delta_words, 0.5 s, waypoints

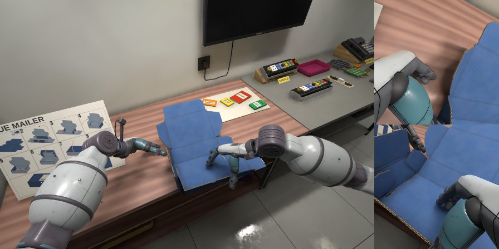R 113 663 401, -26 91 -31, -59 10 80, 114, tips 27 -11 152, 30 124 155, 7 122 153. L -144 619 487, 87 49 4, 37 -61 -70, 114, tips 22 7 153, 30 -127 154, 6 -128 155. Base. Camera 697, -3 69 72, 100 4 0

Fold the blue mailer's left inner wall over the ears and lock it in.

R down 16 near 2 tipnear 2 ccw 1 close 3t494504501i500499500m499500502 L right 22 up 3 away 12 tipaway 6 cw 16 tipright 6 close 1t502499501i500499500m500501500 B500500500
